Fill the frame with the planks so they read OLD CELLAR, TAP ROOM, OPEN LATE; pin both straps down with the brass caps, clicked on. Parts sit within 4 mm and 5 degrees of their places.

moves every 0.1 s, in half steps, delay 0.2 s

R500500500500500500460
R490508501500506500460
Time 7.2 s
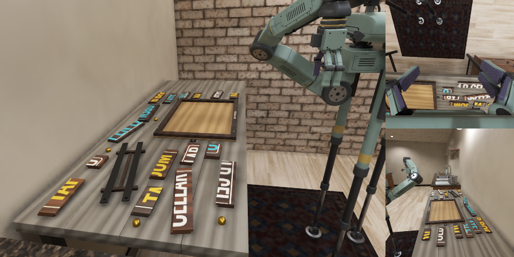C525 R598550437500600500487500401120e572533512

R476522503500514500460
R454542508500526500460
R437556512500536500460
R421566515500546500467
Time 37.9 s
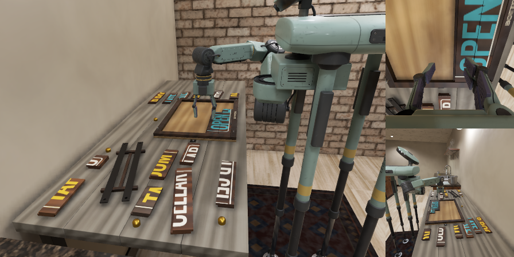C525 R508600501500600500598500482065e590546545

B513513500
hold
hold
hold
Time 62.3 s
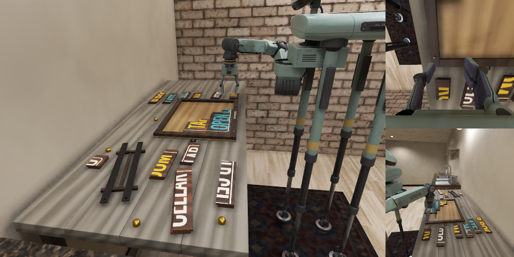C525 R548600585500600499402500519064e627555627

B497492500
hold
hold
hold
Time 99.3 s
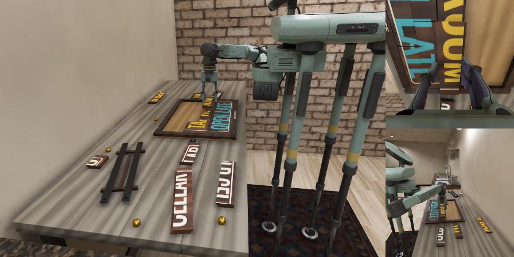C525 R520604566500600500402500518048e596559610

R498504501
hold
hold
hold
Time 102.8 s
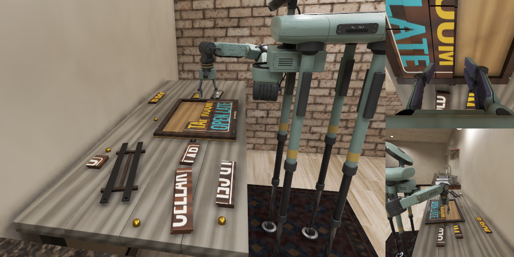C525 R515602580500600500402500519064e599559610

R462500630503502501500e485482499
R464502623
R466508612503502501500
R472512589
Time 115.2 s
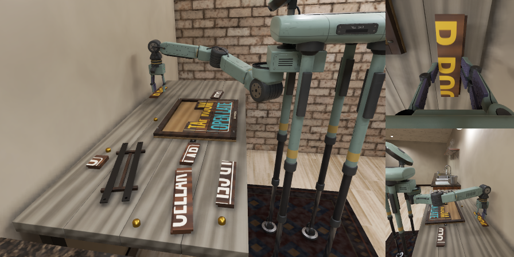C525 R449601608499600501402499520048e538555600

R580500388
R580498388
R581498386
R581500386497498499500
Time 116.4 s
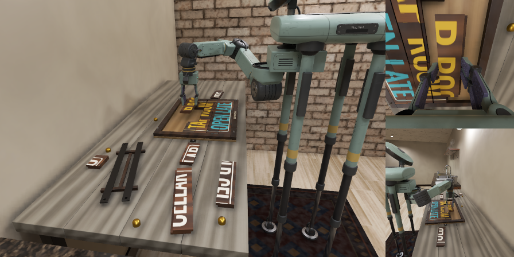C525 R496601542499600501402499519048e560548606

R514518477
R503514491
R499510498498500501500
hold
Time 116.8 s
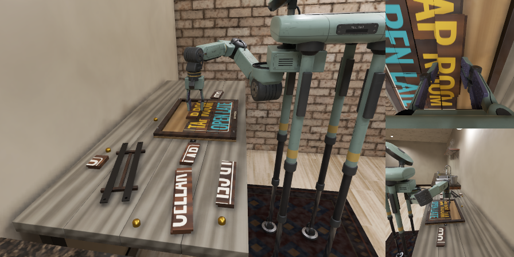C525 R500604536500600501402500518048e558548605

hold
hold
hold
R503502501504500499500
R503504503506500498500
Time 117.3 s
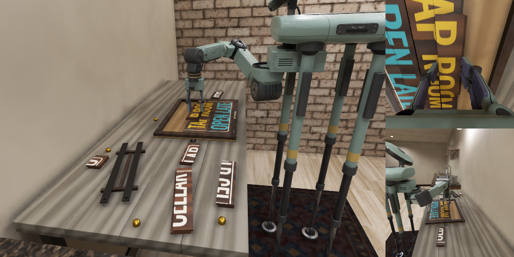C525 R500605536500600500402500518048e558549605

R503508503
R501510502503500501500
R499508498
R500502494500500500500
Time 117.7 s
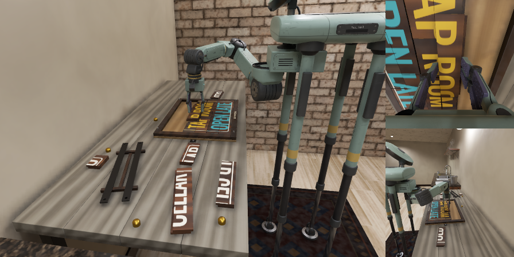C525 R501607537500600503402500518048e558548605

R501504496496500499500
R500506500494500500500
R501508502
R501508502498500501500
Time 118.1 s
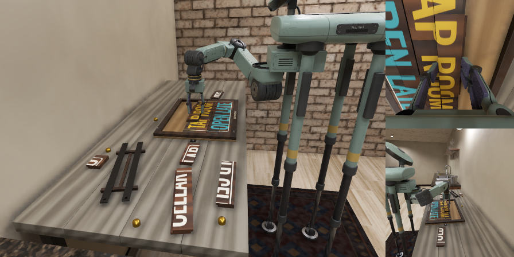C525 R501608536500600501402500518048e558549606

R501506502
R501504502
R502502499
R504502499
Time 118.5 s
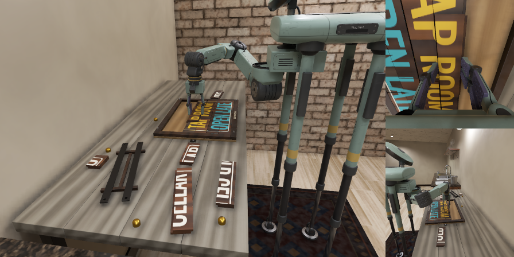C525 R501609537500600500402500518048e559550606

R504500499
hold
hold
hold
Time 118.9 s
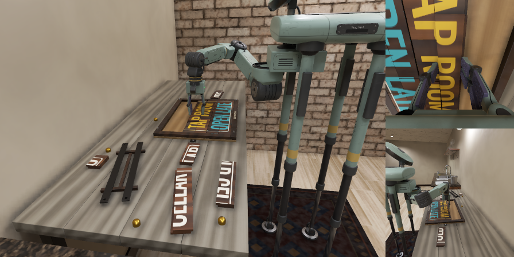C525 R501609536500600500402500518048e559550606

R500500500500500500516
hold
hold
hold
hold
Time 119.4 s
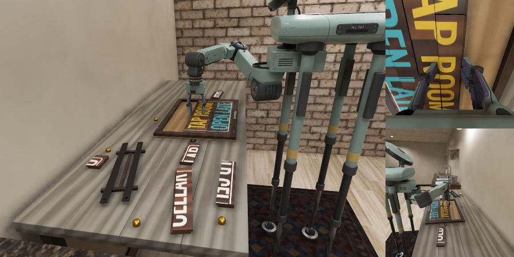C525 R502609536500600500402500518060e559550606

hold
R500490500
R500474500
R500460500
R500456500
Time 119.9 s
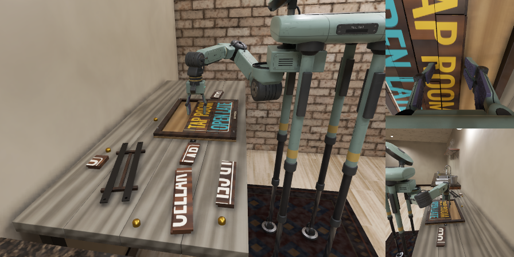C525 R501609536500600500402500518064e559550606

R500466500
R500484500
hold
R500500500
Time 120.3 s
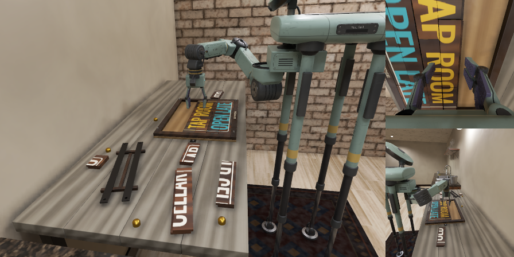C525 R501601536500600500402500518064e560547605

hold
B500501500
B500507500
B500515500
B500523500
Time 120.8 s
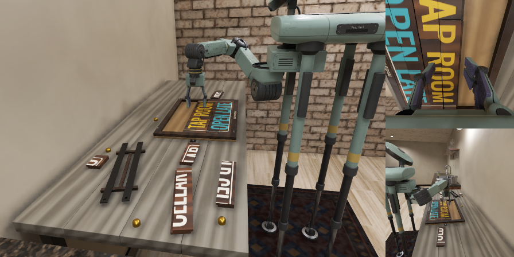C525 R501600536500600500402500518064e560547604

B500529500
B500535500
B500539499
B500540499
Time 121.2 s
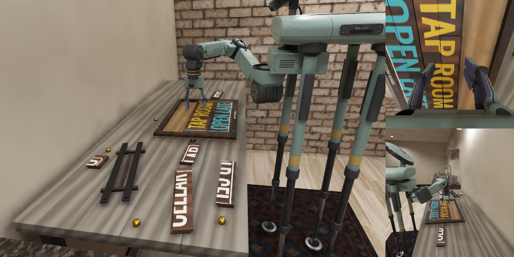C525 R500600527500600500402500518064e558547597

B501540500
B501539500
B500536500
B500531500
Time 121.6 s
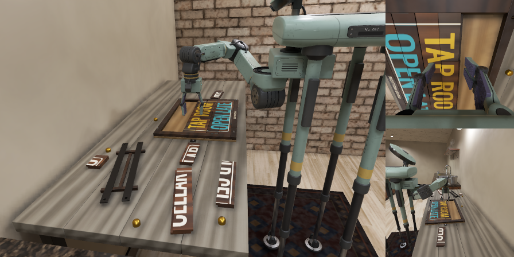C525 R497600510500600500402500518064e555547581

B500524500
B500517500
B500510500
hold
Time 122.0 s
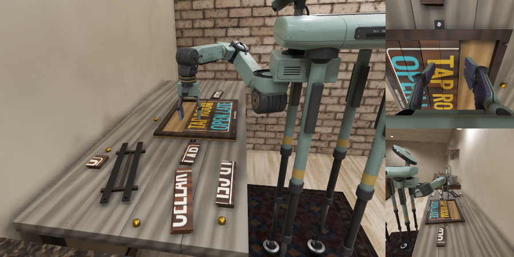C525 R494600497500600500402500518064e552547566

hold
hold
hold
hold
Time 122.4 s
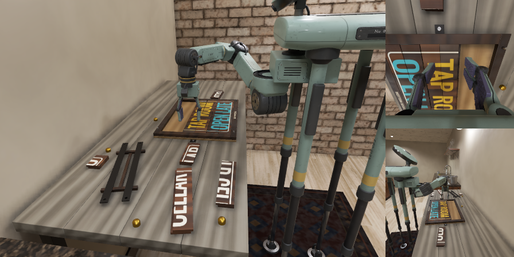C525 R494600497500600500402500518064e552547565

hold
hold
R500500481
R499500456500498500500
R498502429500496500500e426510479
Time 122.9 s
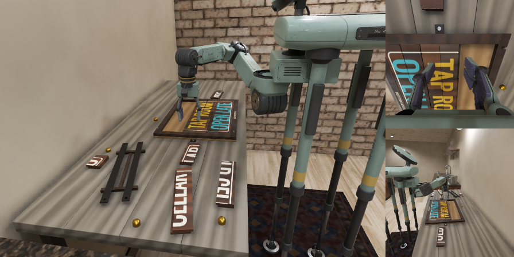C525 R494600497500600500402500518064e552547565

R496502409500494500500e406508469
R495502392500494500500e387514454
R496500382500494500500e385500436
R497502377500492500500e383504422
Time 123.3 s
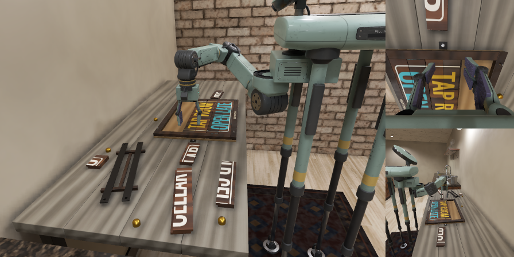C525 R493600481500600500401500515064e533547558

R497502379500492500500e389508416
R497502377498492501500e401504406
R496500375498494501500e413496398
R497500377498494501500e415512391
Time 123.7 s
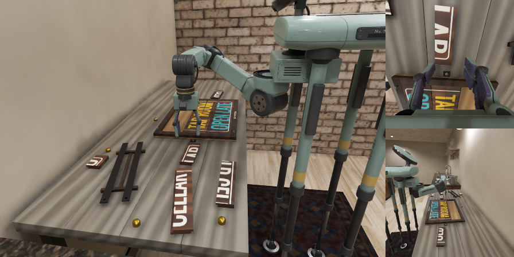C525 R493601459500600501401500511064e515548545

R497502377498492501500e424514388
R495504378498492501500e442502384
R495500378498494501500e457492384
R495500378498494501500
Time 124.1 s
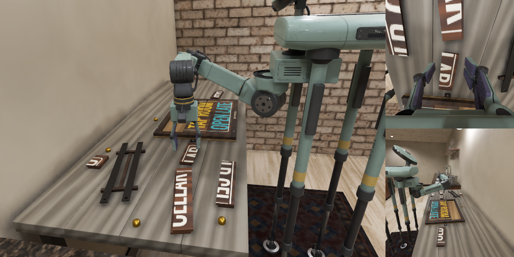C525 R492601430501600501400501505064e495548516

R495500380499494503500
R496504390499494503500
R497508404498494501500
R495514430498496501500
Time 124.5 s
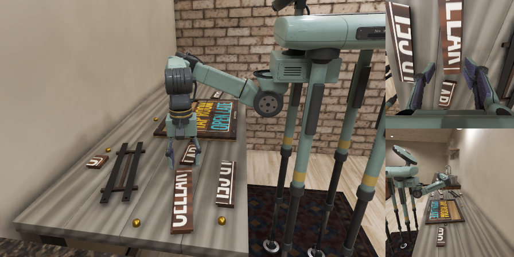C525 R491601408501600501400501501064e490548497

R494516454
R495514478499498503500
R498510494
R500508500
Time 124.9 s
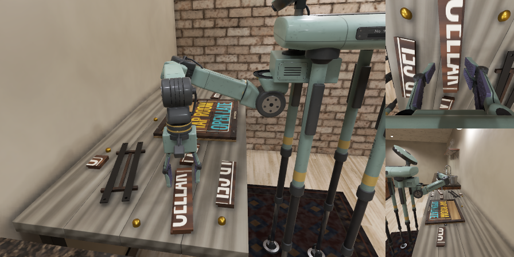C525 R491604391500600501400500498064e488549481

hold
R498502501
hold
hold
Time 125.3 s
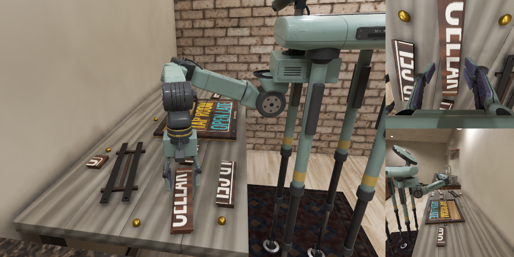C525 R491605391500600500400500497064e488549481

hold
R500520500
R499538498499500498500
R499540498
R500526500
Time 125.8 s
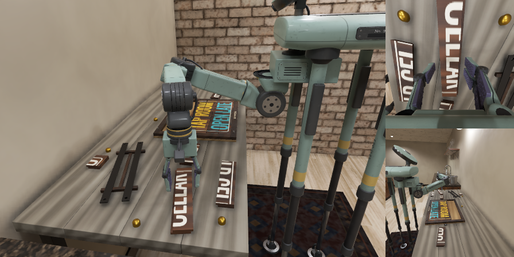C525 R491608391500600501400500497064e487551481

R501514502
hold
hold
R500498500498500501474
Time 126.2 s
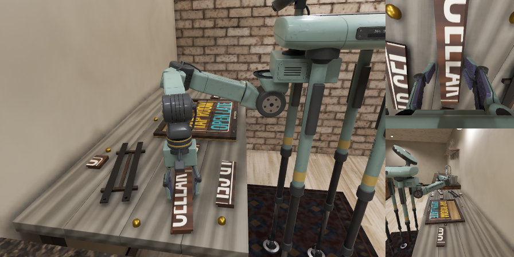C525 R491613391500600500400500497064e487553481

hold
hold
hold
hold
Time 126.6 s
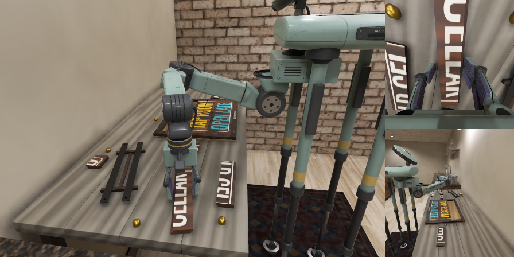C525 R491613391500600499400500497058e487553482

hold
hold
hold
hold
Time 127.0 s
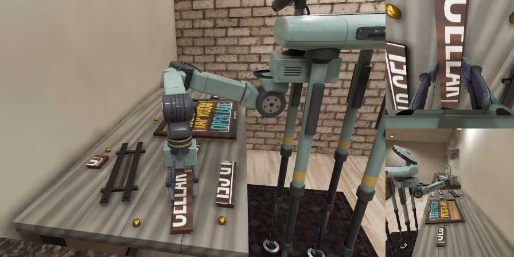C525 R491613391500600499400500497049e487553482

hold
R500480500
R501458502
R500444521500502500500
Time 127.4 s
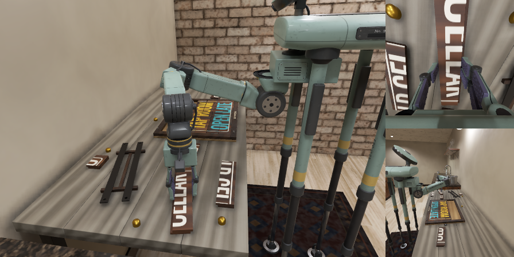C525 R491612391500600499400500497048e487552482

R499448544
R500460573502502499500
R502474598502504499500
R502488617
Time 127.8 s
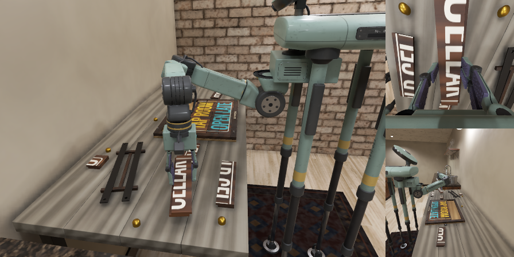C525 R491602400500600499400500499048e489547490

R501496630500504500500
R501500630501504497500
R501500634501506497500
R502500632e553526620
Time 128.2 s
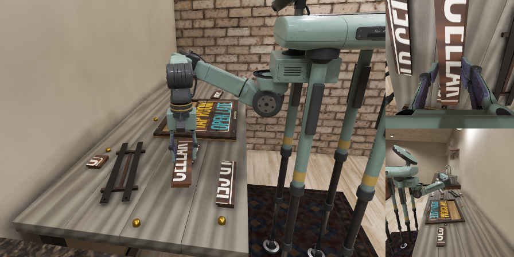C525 R491600422499600499400499501048e493547509

R503502633502504499500e563530618
R501502636502506499500e574532613
R501500634
R502500632502504499500e596522597
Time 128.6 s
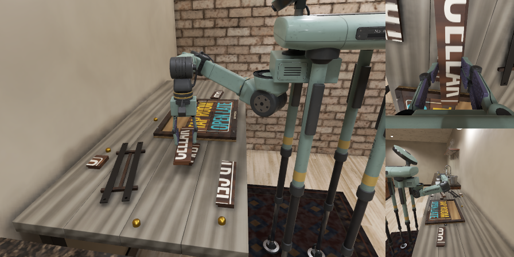C525 R491600449500600499400500504048e504552535

R502500632502504499500e612504588
R501500634502506499500e618506580
R500500632502506499500e624496566
R500500632e622500553
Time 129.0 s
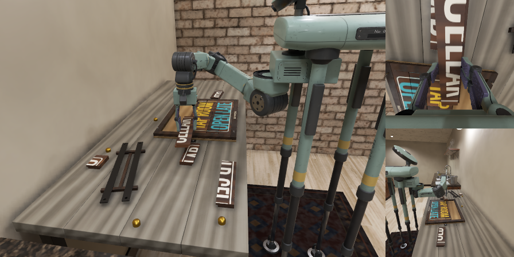C525 R492600477500600499400500508048e524556556

R501500634502504499500e625486538
R502500632502506499500e612498529
R501500634502506499500e607492518
R501500634500504500500e598494511
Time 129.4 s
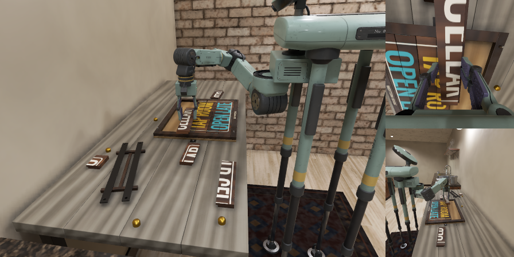C525 R492600504500600499401500511048e550557568

R500498632502504499500e580500506
R501500634502506499500e565512507
R502502632e558494498
R500504620503504501500e544486494
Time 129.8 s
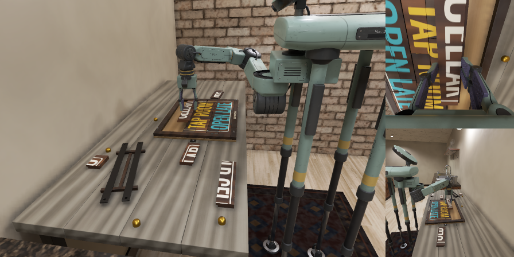C525 R492600535500600499401501515048e573557571

R501508601503504501500e530496497
R499516576
R499520551
R499518523
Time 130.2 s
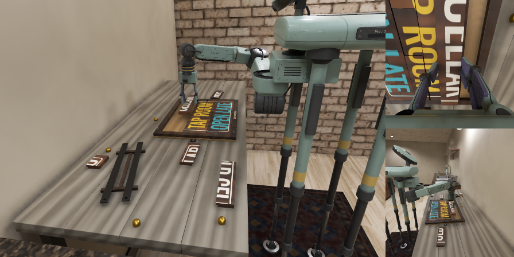C525 R493601555500600499402500517048e580556571

R498514507
R497510499
hold
R500502500
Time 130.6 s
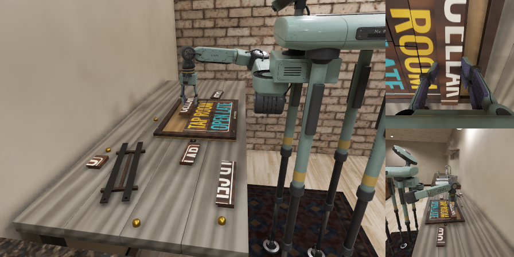C525 R493605559500600500402500517048e581558571

R500500500
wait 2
R500502500
R498506501
R498514501
R500520500
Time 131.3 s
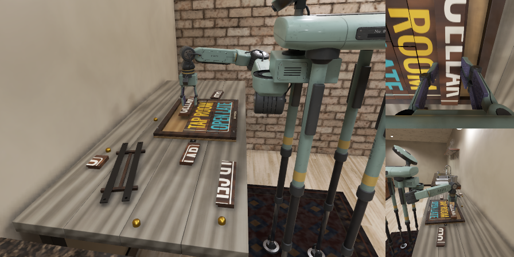C525 R492606559500600500402500517048e581559571

R502516499
R503510501
R505502503
R507500502
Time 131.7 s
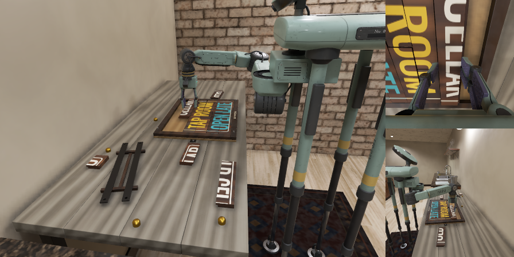C525 R492609560500600500402500517048e581561572

hold
R503500501
hold
hold
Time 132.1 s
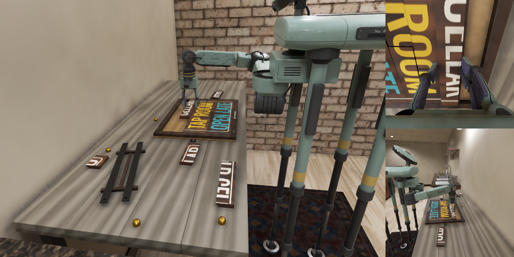C525 R493609560500600500402500517048e582561572

R501500502500500500516
hold
hold
hold
hold
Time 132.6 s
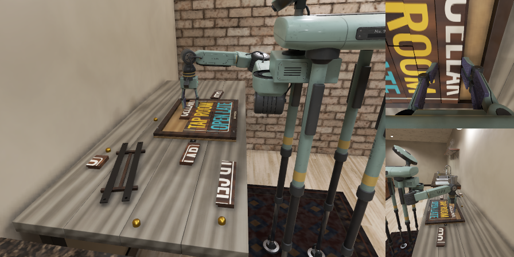C525 R493609560500600500402500517060e582561572

hold
R499494498
R499480498
R501470489
R501466470
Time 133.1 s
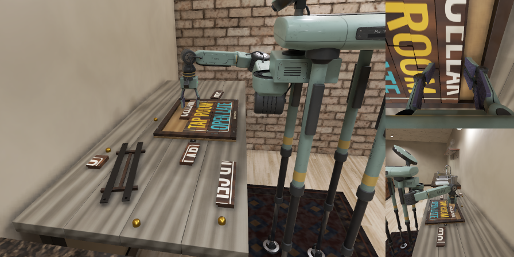C525 R493609560500600500402500517065e582561572

R500470441
R500478414
R500488393500502500500
R500496380
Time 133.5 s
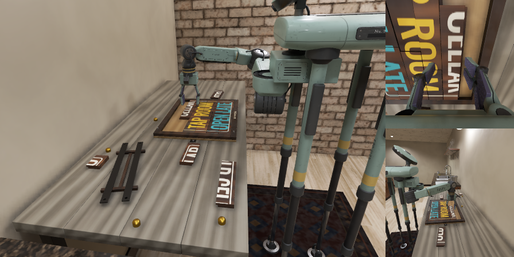C525 R493602552500600500402500518065e580556571

R501500372
R500500370
R501500372
R502500367e415490489
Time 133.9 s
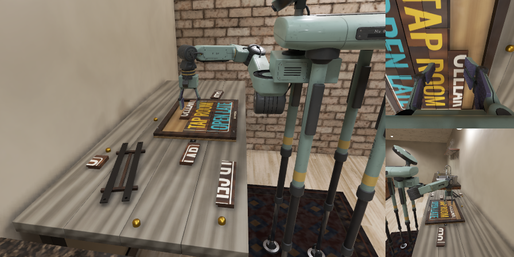C525 R494601530500600501402500518065e574552570

R502500369497502499500e405494484
R500500370e392500478
R499500370498502501500e385500467
R499500370e377506457
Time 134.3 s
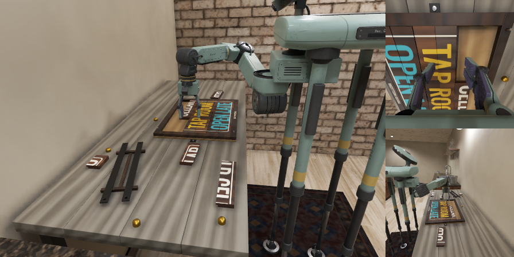C525 R494601500500600501402500519065e552547565

R501500372e377504445
R500500370e378504432
R501502378e386508425
R500506389e404500422
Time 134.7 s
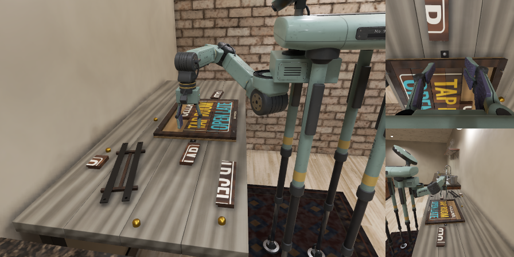C525 R494601473500600501402500520065e526547554

R500510414498502501500e429502435
R499514437e443520453
R499516465e462530474
R500514485e482522491
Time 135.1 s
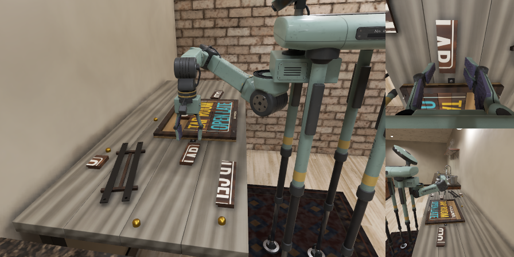C525 R494602454500600501402500520065e512547542

R499508498e496512499
R500504500e499506503
hold
R500502500
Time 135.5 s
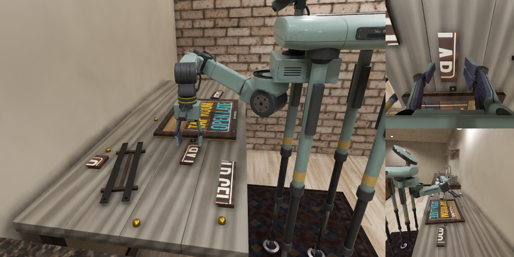C525 R494605449500600500402500521065e507551538

hold
hold
hold
R500520500
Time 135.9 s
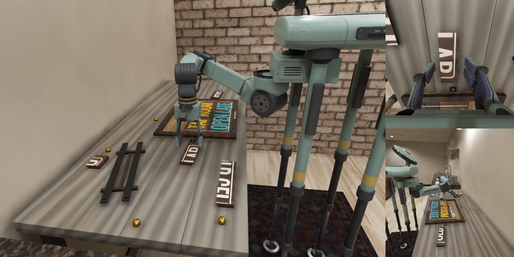C525 R494605449500600500402500521065e507552538

R502540499
R503540501
R502526499
R500512500
